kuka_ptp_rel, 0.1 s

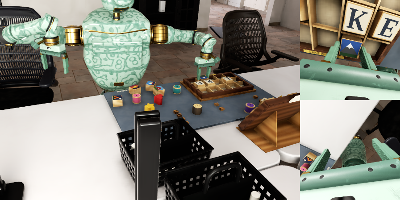R joints 123 74 -77 133 -119 135 -137, 397 -303 195, 1 -1 -100, -51 -86 0, 110. L joints 130 127 -103 136 129 -126 -113, 270 488 60, 0 0 -100, 22 -98 0, 51. Torso joints 144. Base. Camera 1599 -49 681, -86 15 -49, 15 99 3

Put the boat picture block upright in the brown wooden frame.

R: PTP_REL {A1 0.00, A2 -0.05, A3 -0.01, A4 -0.01, A5 -0.01, A6 0.01, A7 0.03}
L: PTP_REL {A1 -1.51, A2 -0.57, A3 2.72, A4 -0.07, A5 2.22, A6 -0.60, A7 0.72}
